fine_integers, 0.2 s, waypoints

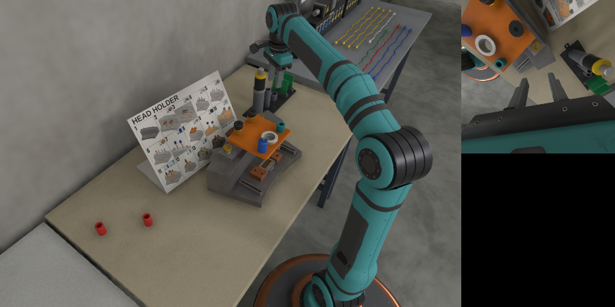R 654 -2 307, 0 0 -100, 100 7 0, 40. Base. Camera -211 488 949, 65 -24 -72, -35 -94 1
65362,-205,30736,-21393,-22990,77,4002,0,0,0

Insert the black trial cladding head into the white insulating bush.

73500,-1667,30753,-21405,-22988,80,4002,4,-4,-2
